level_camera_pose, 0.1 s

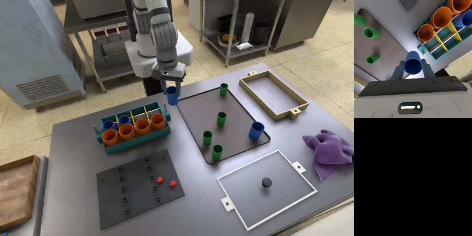R -54 472 535, 1 100 0, -96 1 29, 45. Base. Camera 649, -5 76 65, 100 7 0
R486618384501600500404501529045 B500500500

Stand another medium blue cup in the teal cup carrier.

R469619382500600500404500529033
